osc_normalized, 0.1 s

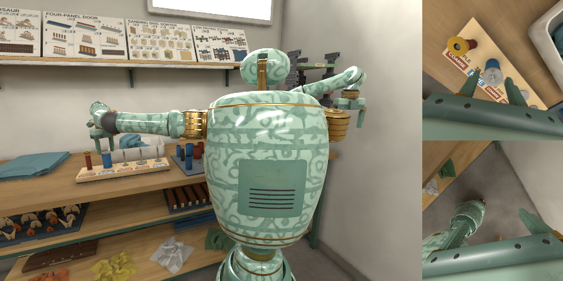R 319 -418 267, 0 0 -100, 0 -100 0, 110. L 326 745 127, 0 0 -100, 87 -50 0, 56. Base. Camera -638 124 445, 96 7 -26, 7 -100 -1

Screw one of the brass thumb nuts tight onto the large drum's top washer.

[0.000, 0.000, 0.000, 0.000, 0.000, 0.000, -1.00, 0.024, -0.037, 0.067, -0.002, 0.003, 0.013, 0.24, 0.000, 0.000, 0.000]
